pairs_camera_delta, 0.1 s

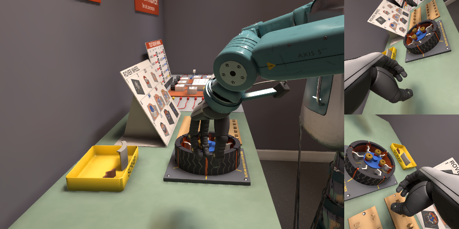R 165 -39 1029, 2 96 28, -92 13 -38, 26, tips 15 26 125, 23 67 125, 6 67 125. L 73 83 599, 2 96 27, 45 24 -86, 30, tips 15 -24 124, 24 -69 125, 6 -69 125. Base. Camera 387, -2 -96 -27

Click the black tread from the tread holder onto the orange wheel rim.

R: position x=-4 y=-8 z=+21 rotation rx=-0.3 ry=-3.2 rz=-1.4 thumb thumb_x=+0 thumb_y=+0 thumb_z=+0 index index_x=+0 index_y=+0 index_z=+0 | L: position x=+0 y=+0 z=+0 grip=+1 thumb thumb_x=+0 thumb_y=+0 thumb_z=+0 index index_x=+0 index_y=+0 index_z=+0 middle middle_x=-1 middle_y=+0 middle_z=+0 | base forward=+0 left=+0 turn_left=+0.0
